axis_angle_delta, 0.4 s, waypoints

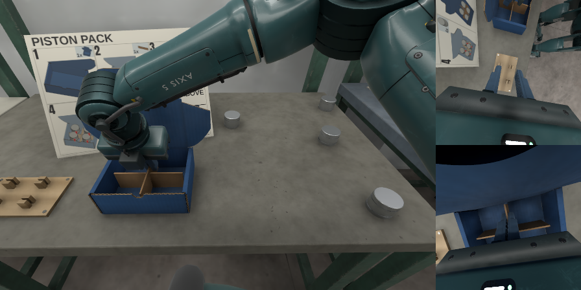R 443 97 869, 35 -4 -94, -12 -99 0, 2. L 430 363 1032, -6 -42 -90, -99 12 1, 30. Base. Head -7 40. Camera 113 -11 1193, 76 -10 -65, -13 -99 0

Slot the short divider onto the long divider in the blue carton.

right position: 0.0 0.0 -0.6; gripper: 0.0
left position: 0.0 0.0 0.0
base: 0.0 0.0 0.0
head: 0.1 0.0
